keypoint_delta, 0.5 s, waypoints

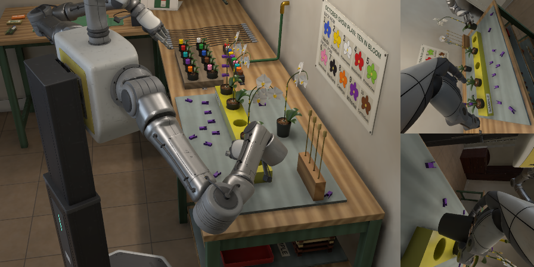R 139 1021 1428, 22 63 75, -96 1 28, 35, tips 14 15 127, 16 85 126, 7 48 69, -11 45 61. L -176 831 1981, 39 86 31, -62 0 79, 55, tips 11 -2 134, 16 -100 135, 7 -47 80, -11 -44 71. Base. Camera 1163, -1 54 84, 100 2 0

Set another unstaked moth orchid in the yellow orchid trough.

R484484553549496454593496475t500511498i501490498m500500500r500502499 L500500500497500504503500496t500499500m500500500r500500500 B500500500
